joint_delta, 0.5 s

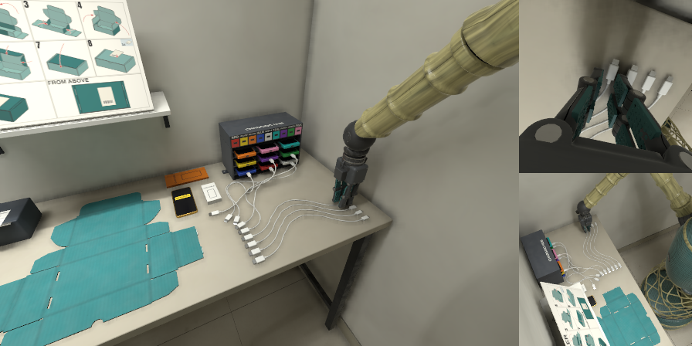R joints 143 13 8 105 -23 -42 79, 737 -257 28, -1 0 -100, -89 -45 1, 19. Torso joints 484. Base. Camera 139 3 531, 83 3 -56, 3 -100 0

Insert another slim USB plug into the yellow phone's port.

R495499499504497513503481 B500500500
